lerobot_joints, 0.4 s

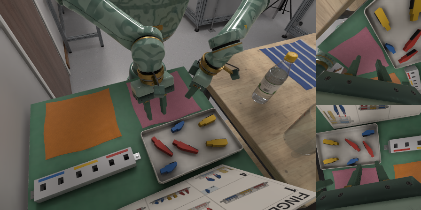R joints 104 22 -125 82 106 -58 68, 577 -141 143, 28 5 -96, 16 -99 0, 38. L joints 86 9 -100 62 130 -87 123, 508 13 125, -18 -20 -96, 74 -67 0, 44. Torso joints 412. Base. Camera 871 -253 595, -56 22 -80, 32 95 4
{"right_j1.pos": 104.0, "right_j2.pos": 22.1, "right_j3.pos": -125.4, "right_j4.pos": 82.0, "right_j5.pos": 106.1, "right_j6.pos": -57.9, "right_j7.pos": 67.9, "right_grip.pos": 35, "left_j1.pos": 86.3, "left_j2.pos": 9.1, "left_j3.pos": -100.3, "left_j4.pos": 61.8, "left_j5.pos": 130.3, "left_j6.pos": -87.5, "left_j7.pos": 122.6, "left_grip.pos": 40, "t1.pos": 411.6, "forward.pos": 0.0, "left.pos": 0.0, "turn_left.pos": 0.0}

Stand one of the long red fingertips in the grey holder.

{"right_j1.pos": 104.1, "right_j2.pos": 22.1, "right_j3.pos": -125.4, "right_j4.pos": 82.2, "right_j5.pos": 106.0, "right_j6.pos": -57.9, "right_j7.pos": 68.1, "right_grip.pos": 35, "left_j1.pos": 86.4, "left_j2.pos": 9.2, "left_j3.pos": -100.3, "left_j4.pos": 62.2, "left_j5.pos": 130.2, "left_j6.pos": -87.4, "left_j7.pos": 122.8, "left_grip.pos": 40, "t1.pos": 411.6, "forward.pos": 31.9, "left.pos": -53.0, "turn_left.pos": -4.1}
